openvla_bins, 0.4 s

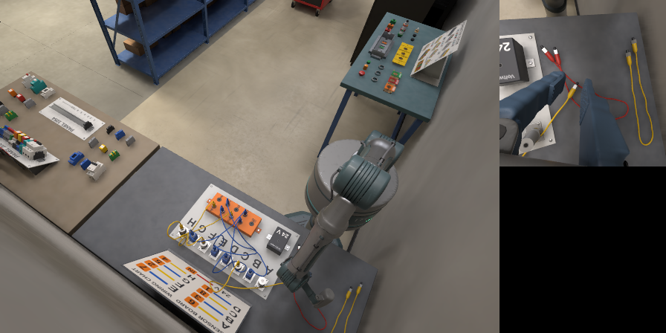R 220 414 1094, 35 32 88, 53 71 -47, 30. Base. Camera 1254, 5 -55 -84

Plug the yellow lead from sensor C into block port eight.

127 143 146 110 163 161 85 128 128 128
